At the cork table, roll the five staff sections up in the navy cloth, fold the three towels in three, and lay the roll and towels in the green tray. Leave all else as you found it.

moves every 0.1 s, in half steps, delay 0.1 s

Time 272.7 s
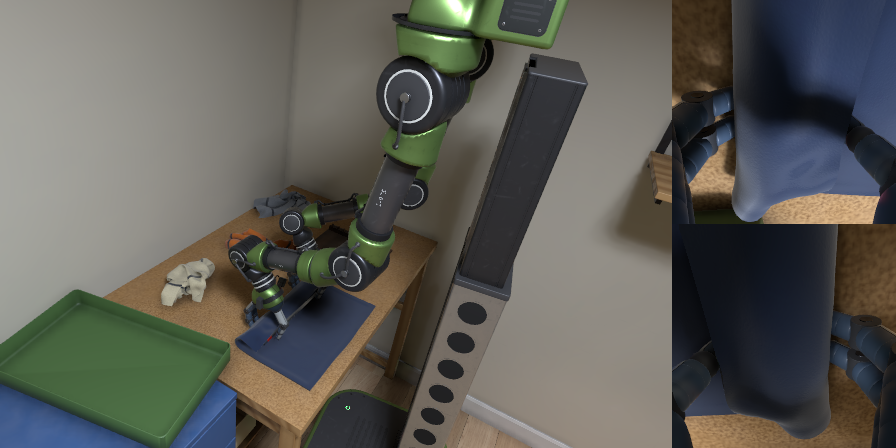C531 R503727520500600500414500551065t500456645i512538647m488538647e567637532 L477728476500600500586500449066t500543646i512460647m488460647e527637439

R503498500
hold
Li500499500
hold
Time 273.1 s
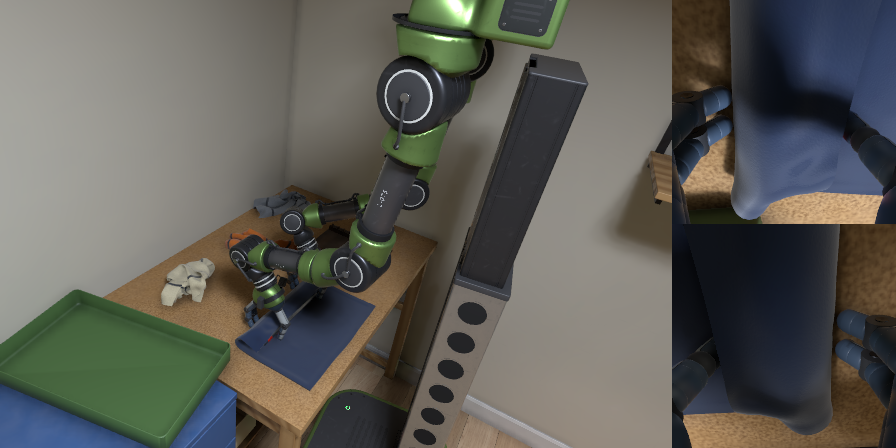C531 R504727520500600500414500551074t500454645i512545647m488545647e568637532 L478727476500600500586500449073t500546646i512456647m488455647e527637439

L501498499
R503492497501500501500 L501492499501500501500
R503482497503500506500 L503482497503500503500
R506464497507500510500 L504464496507500510500
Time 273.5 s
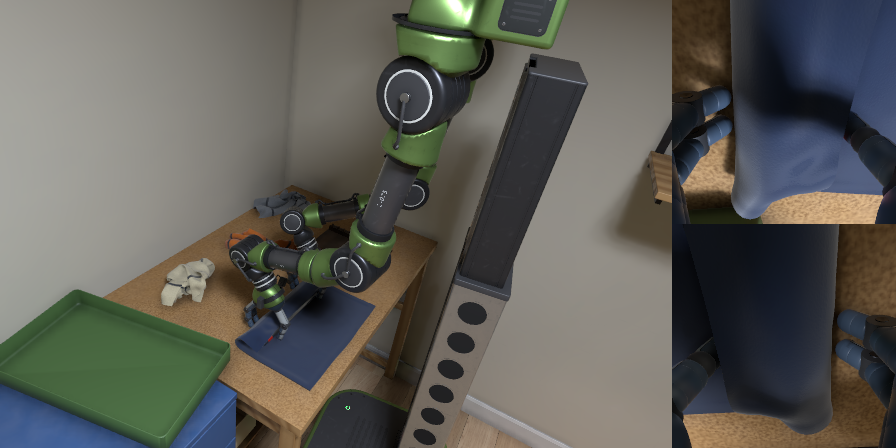C531 R504727520500600500414500551074t500454645i512545647m488545647e568637532 L478727476500600500586500449073t500546646i512455647m488455647e527637438

R507448496509500514500 L507448496510500516500
R508438494510500518500 L508440494511500520500
R510440496511500520500 L510440496511500520500
R508454497510500518500 L508452497509500517500
